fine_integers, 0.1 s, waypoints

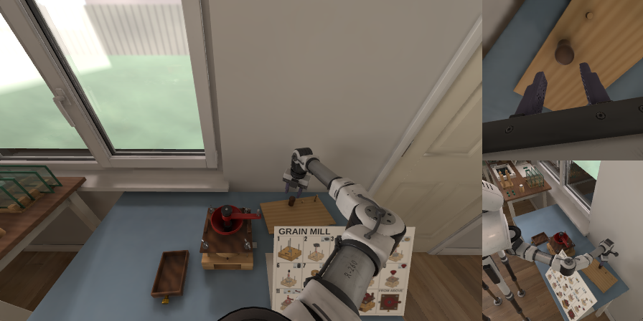R 857 -128 103, 0 0 -100, -35 -94 0, 46. Base. Camera 256 16 725, 79 15 -60, 18 -98 0
85699,-12772,10316,-30890,5542,53,4640,0,0,0

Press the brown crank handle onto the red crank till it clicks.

86552,-13584,9620,-30965,5372,26,4640,5,2,2
